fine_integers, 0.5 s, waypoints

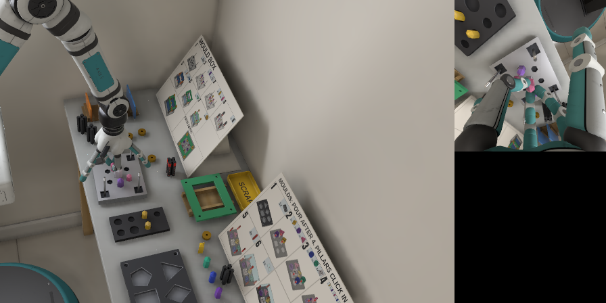R 447 94 108, 0 -1 -100, -4 100 -1, 10, tips 0 -13 146, 99 -32 141, 8 11 146, -7 10 146, -97 -32 141. Base. Camera 204 -952 1335, 36 60 -72, 92 -36 15
44675,9364,10830,653,-31402,106,995,0,-1308,14573,9880,-3204,14054,787,1104,14608,-714,1000,14603,-9718,-3186,14124,0,0,0

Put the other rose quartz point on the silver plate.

43987,14276,5745,2869,-31276,-13,0,0,107,13743,9446,-3052,14332,-38,-29,13811,89,-122,13768,-8923,-2940,14473,-24,-21,0
